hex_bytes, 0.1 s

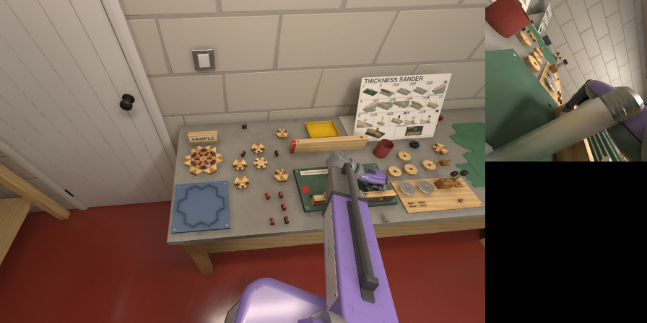R 542 785 450, 44 82 -36, 89 -46 3, 0, tips 15 34 121, 16 62 122, 7 32 74, -8 28 67, -17 31 58. Base. Camera 831, 0 80 60, 100 0 0

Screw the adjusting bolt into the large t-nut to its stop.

7FF8078059397F0779FFF80080080080080080080080180D800800800800800800800800800
